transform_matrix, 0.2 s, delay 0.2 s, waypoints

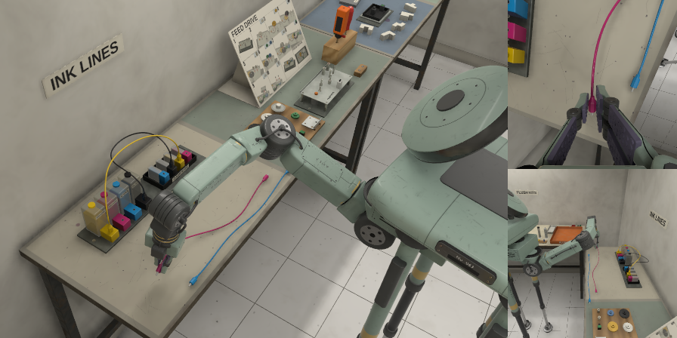R 573 458 83, 20 -1 -98, -89 -42 -18, 11. Base. Camera -79 922 1192, 45 -56 -70, -74 -67 6
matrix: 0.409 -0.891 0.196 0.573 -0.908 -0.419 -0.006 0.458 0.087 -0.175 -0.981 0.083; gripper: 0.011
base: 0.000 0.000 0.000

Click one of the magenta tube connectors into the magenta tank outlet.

matrix: 0.541 -0.681 0.493 0.625 -0.740 -0.664 -0.105 0.441 0.399 -0.308 -0.864 0.103; gripper: 0.000
